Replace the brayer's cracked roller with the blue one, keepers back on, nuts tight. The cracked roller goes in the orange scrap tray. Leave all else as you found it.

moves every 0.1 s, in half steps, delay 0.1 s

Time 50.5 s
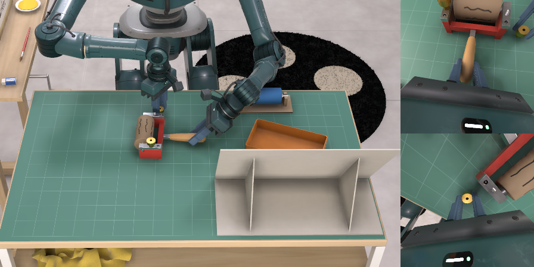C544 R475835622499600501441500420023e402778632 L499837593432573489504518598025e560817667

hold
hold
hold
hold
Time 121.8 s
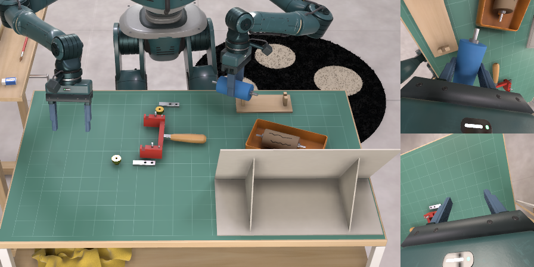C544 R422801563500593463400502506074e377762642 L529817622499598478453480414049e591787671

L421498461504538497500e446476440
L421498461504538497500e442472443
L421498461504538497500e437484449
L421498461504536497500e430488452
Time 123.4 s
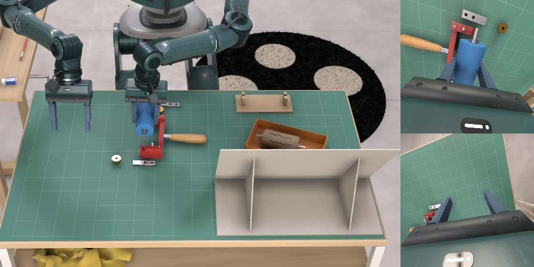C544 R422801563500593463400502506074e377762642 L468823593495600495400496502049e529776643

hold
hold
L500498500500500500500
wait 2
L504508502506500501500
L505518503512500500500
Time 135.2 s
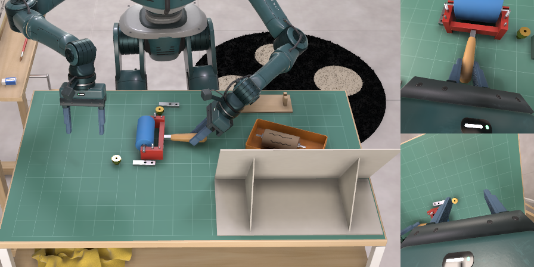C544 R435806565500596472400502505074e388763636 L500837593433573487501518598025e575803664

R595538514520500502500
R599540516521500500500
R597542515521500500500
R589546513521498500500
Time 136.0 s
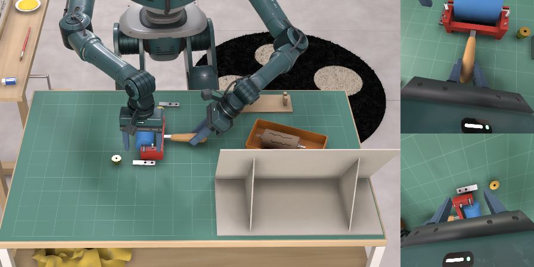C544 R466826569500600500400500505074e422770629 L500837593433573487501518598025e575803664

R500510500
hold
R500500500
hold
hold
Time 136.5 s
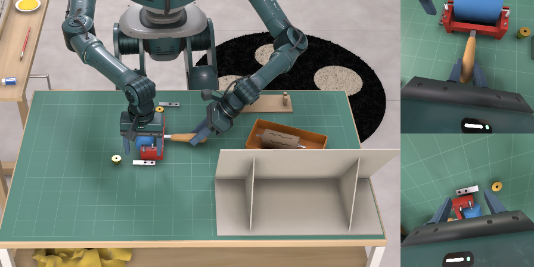C544 R467827569500600500400500505074e423771629 L500837592433573487501518598025e575803664

hold
R500520500
R501538498
R501542498
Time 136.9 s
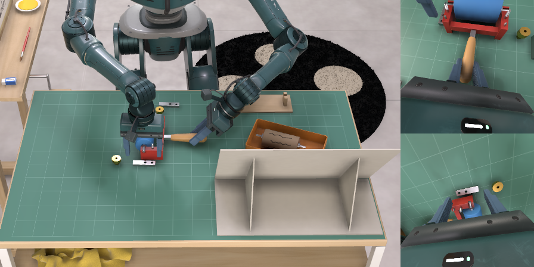C544 R466831569500600500400500505074e423773629 L500837592433573487501518598025e575803664

R500536500
R500530500
R500524500
R500514500
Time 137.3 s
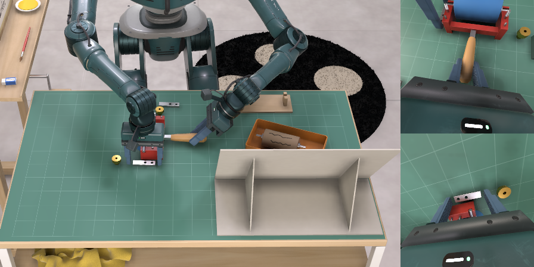C544 R467838569500600500400500505074e424776629 L500837592433573487501518598025e575803664

hold
hold
hold
R500500500500500500460
R500500500500500500460
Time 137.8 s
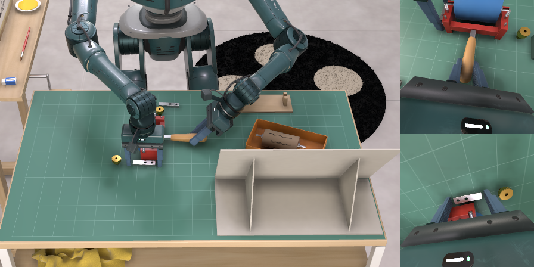C544 R467838569500600500400500505074e424776629 L500837592433573487501518598025e575803664

R500500500500500500460
R500500500500500500460
R500500500500500500490
R500500500500500500490
R500492500500500500490
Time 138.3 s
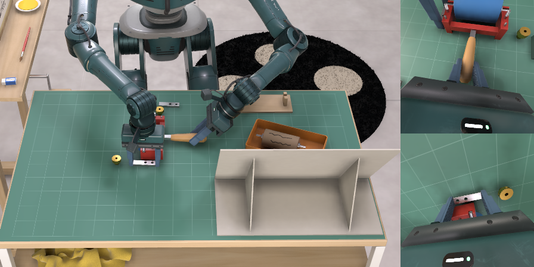C544 R467838569500600500400500505061e424776629 L500837592433573487501518598025e575803664

R500478500
R499456497
R498436499
R505428507
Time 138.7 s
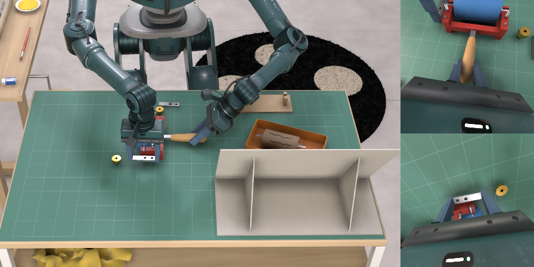C544 R466830569500600500400500505061e423772629 L500837592433573487501518598025e575803664

R511436522
R517458532
R516488536
R516506529
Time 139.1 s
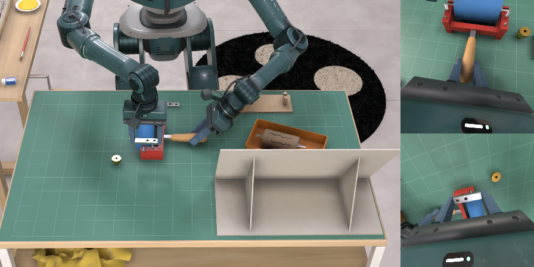C544 R470821575500600500400500505061e419768629 L500837592433573487501518598025e575803664

R506508515
hold
hold
hold
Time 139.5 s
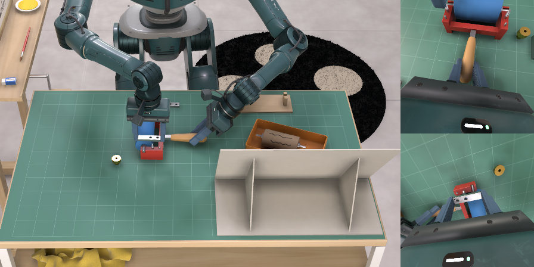C544 R471822577500600500400500505061e418769629 L500837592433573487501518598025e575803664

hold
R506500497500498500500
R510500494500494500500
R507500495
R502500496498498499500
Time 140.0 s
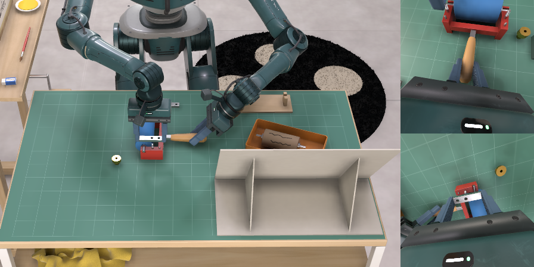C544 R472822576500600500400500502061e420769629 L500837592433573487501518598025e575803664

hold
hold
hold
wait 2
R498504499502498501500
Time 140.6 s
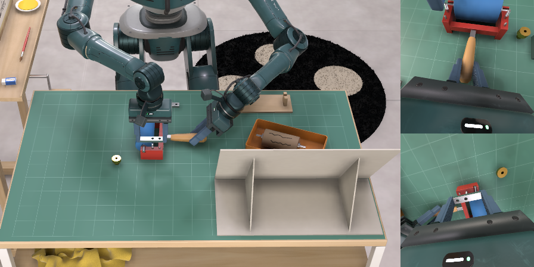C544 R472822576500600499400500502061e420769629 L500837592433573487501518598025e575803664

R498510499
R500514500
R500512500
R500512500
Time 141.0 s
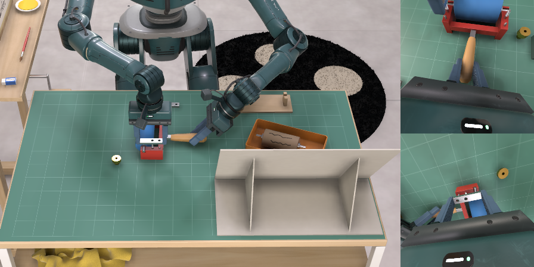C544 R472824576500600500400500501061e420770629 L500837592433573487501518598025e575803664

R498514499
R498514499
R501514498
R501514498
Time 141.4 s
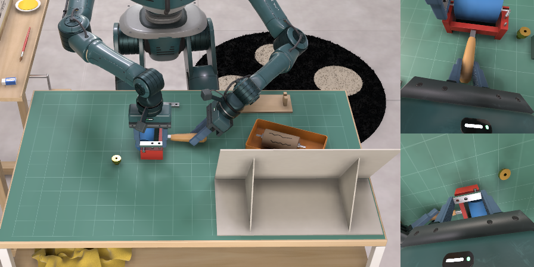C544 R472826575500600500400500501061e420771629 L500837592433573487501518598025e575803664

R500514500
hold
hold
R496506503
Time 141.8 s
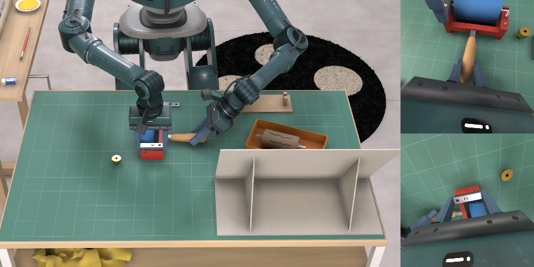C544 R472828575500600500400500501061e420772629 L500837592433573487501518598025e575803664

R495504504
R500504500
R508500493 L500500500
R510500499
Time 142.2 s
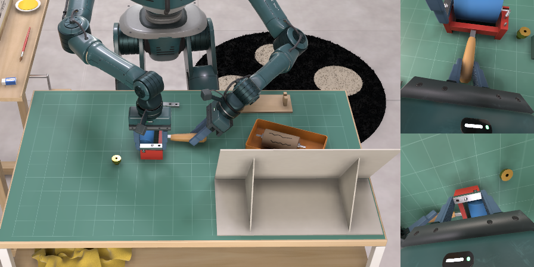C544 R472829575500600501400500501061e421772629 L500837592433573487501518598025e575803664

R504498505
R496498503
R491498495
R496500495
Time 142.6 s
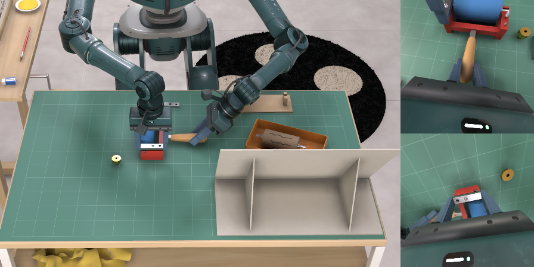C544 R472828575500600500400500501061e420772629 L500837592433573487500518598025e575803664

R500502500500500500500
hold
hold
R502500501
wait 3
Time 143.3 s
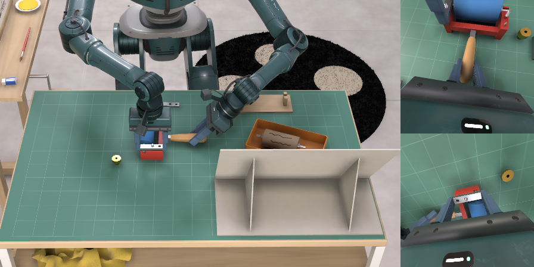C544 R472829575500600500400500501061e420772629 L500837592433573487500518598025e575803664

R500502500
R500504500
hold
R500502500500500500511
hold
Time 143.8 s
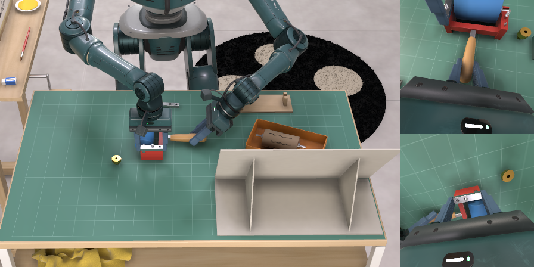C544 R472829575500600500400500501066e421772629 L500837592433573487500518598025e575803664

hold
hold
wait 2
R499474502
R501448507500502500503
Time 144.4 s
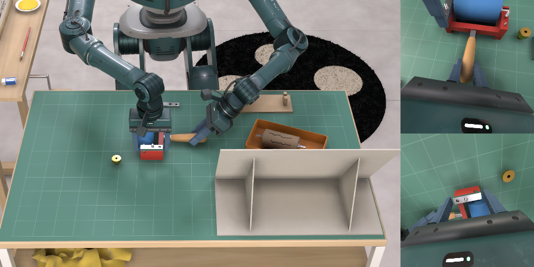C544 R472828575500600501400500501072e420772629 L500837592433573487500518598025e575803665

R506444538
R512460573
R514476595500502500500
R514492606500502500503
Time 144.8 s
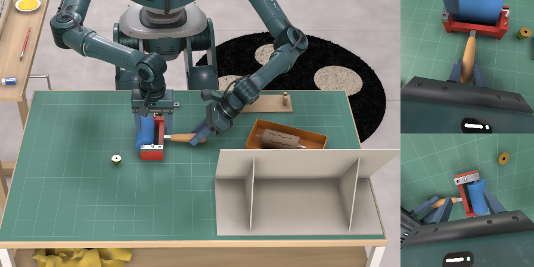C544 R474819586500600500400500502073e415768629 L500837592433573487500518598025e575803664

R517500610
R518502613
R518502613502502501500
R517504610501504498500
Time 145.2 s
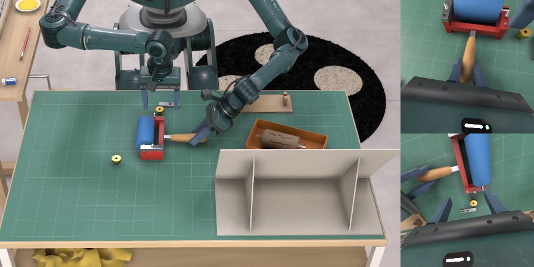C544 R479819612500600500400500503075e407769630 L500837592433573487500518598025e575803664

R517510605
R515522593
R511540559502502501500
R505548523
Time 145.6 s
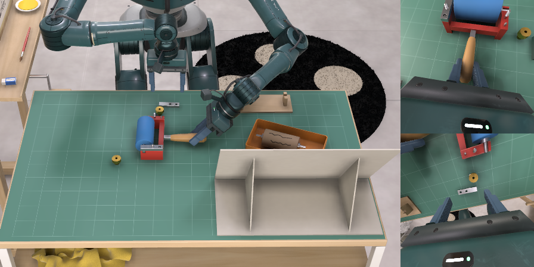C544 R482823630500600500400500505075e408772630 L500837592433573487500518598025e575803664

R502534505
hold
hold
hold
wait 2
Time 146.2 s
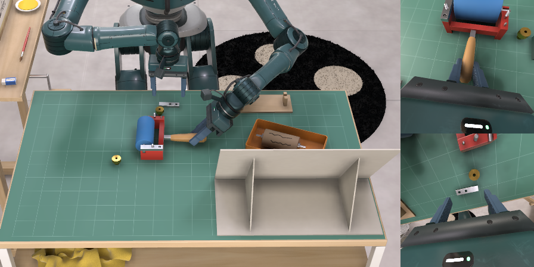C544 R482827631500600500400500505075e408774630 L500837592433573487500518598025e575803665

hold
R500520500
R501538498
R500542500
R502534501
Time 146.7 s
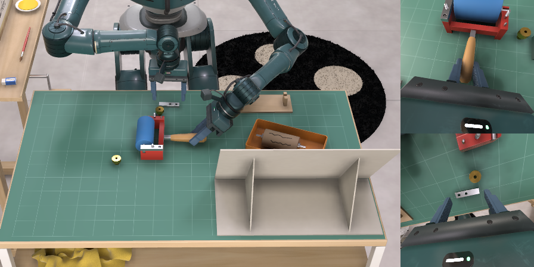C544 R482834631500600500400500505075e408777631 L500837592433573487500518598025e575803665

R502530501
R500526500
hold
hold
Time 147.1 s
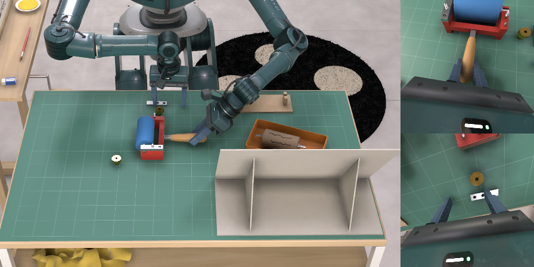C544 R482837631499600500400499505075e409779631 L500837593433573487500518598025e575803665

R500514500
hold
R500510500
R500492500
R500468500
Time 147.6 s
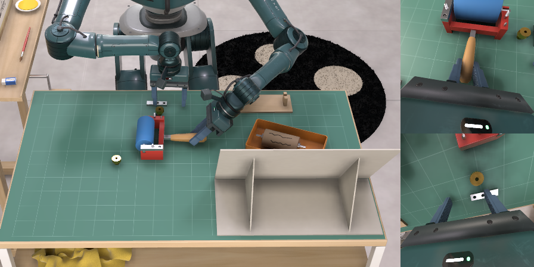C544 R482837631498600501400498505075e409779631 L500837593433573487500518598025e575803665

R499450497
R500452500
R500470500
hold
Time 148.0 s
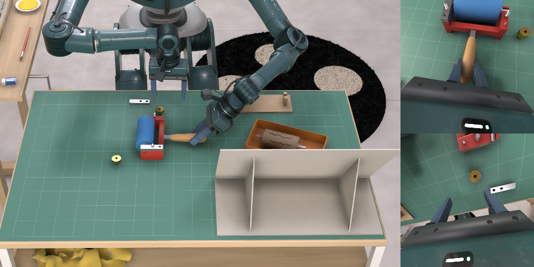C544 R482828631500600500400500505075e408775630 L500837592433573487500518598025e575803664

hold
hold
hold
R476500503
R449500506498498499500
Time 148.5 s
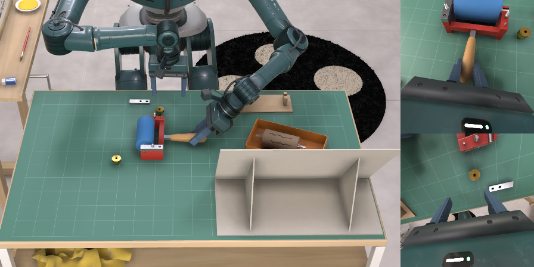C544 R481827631500600500400500505075e406774630 L500837592433573487500518598025e575803664

R422500509
R412500511
R421500511
R441500508
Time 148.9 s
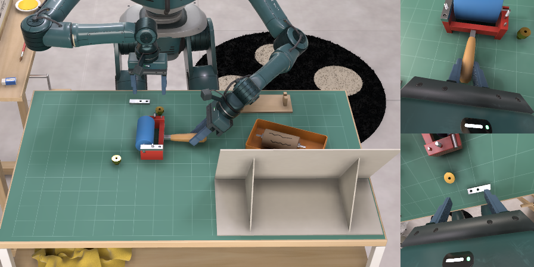C544 R464827634501600499400501504075e389774636 L500837592433573487500518598025e575803665

R469500503
R490502501
hold
R500500500
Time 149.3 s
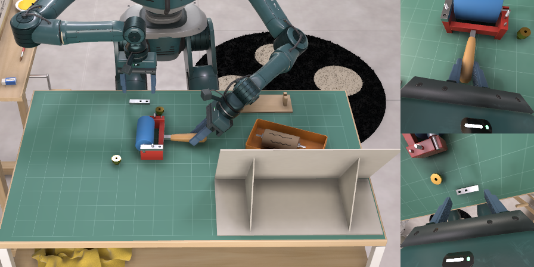C544 R460827635501600500400501504075e385774638 L500837592433573487500518598025e575803664

hold
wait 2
R501520498500498500500
R499540497
R499542497502498501500
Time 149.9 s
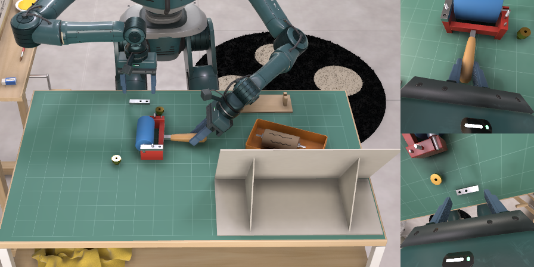C544 R460830634500600500400500504075e385776638 L500837592433573487500518598025e575803664

R501534498
R500530500
R500526500
R500514500
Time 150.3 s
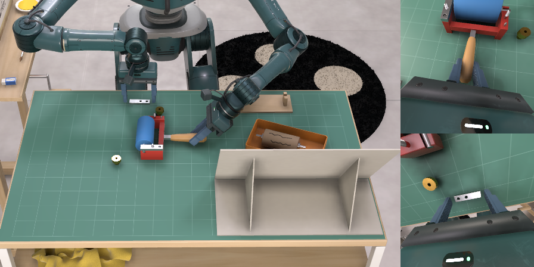C544 R460838634500600501400500503075e386779638 L500837592433573487500518598025e575803664

hold
hold
R500500500500500500460
R500500500500500500460
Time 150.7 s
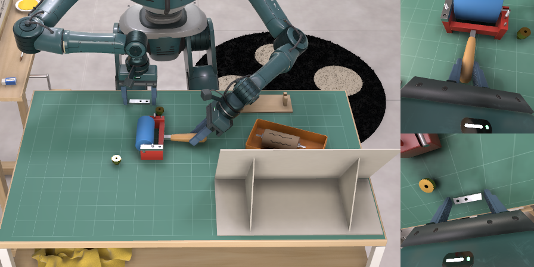C544 R460839634500600500400500503072e386780638 L500837592433573487500518598025e575803664

R500500500499500502460
R500500500499500502460
R500502500500500500490
R500502500500500500490
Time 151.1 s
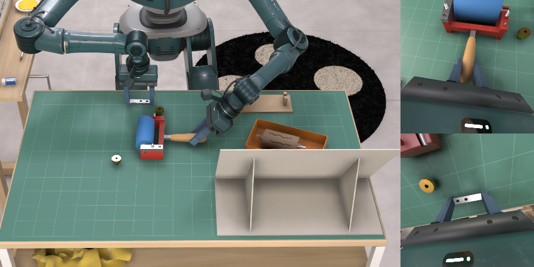C544 R460839634500600500400500503061e386780638 L500837592433573487501518598025e575803664

R500492500500500500490
R500478500
R500456500
R498434499
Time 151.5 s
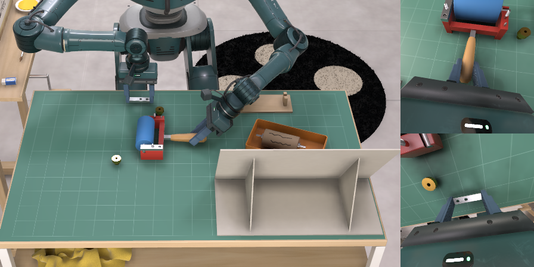C544 R460834634500600500400500503061e386777638 L500837592433573487501518598025e575803664

R504426489
R514432471
R528454449502498501500
R538482432
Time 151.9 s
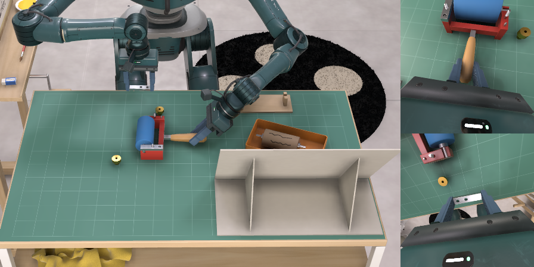C544 R463820628500600500400500502061e389771636 L500837592433573487500518598025e575803664

R541502422
R539508421
R536508431
R527508447498498499500
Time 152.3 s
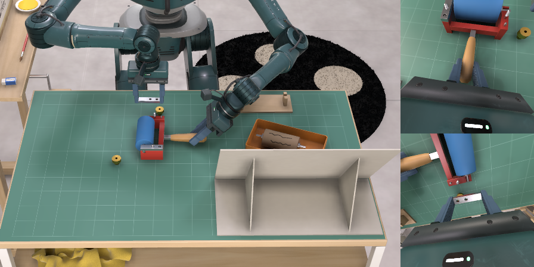C544 R470821614500600501400500502061e397771633 L500837592433573487500518598025e575803664

R517504466
R508502486
hold
hold
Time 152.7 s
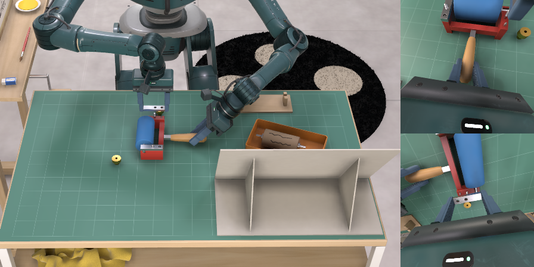C544 R473822607500600500400500501061e403771631 L500837592433573487500518598025e575803664

hold
hold
R497506501
R495510502
R496512500
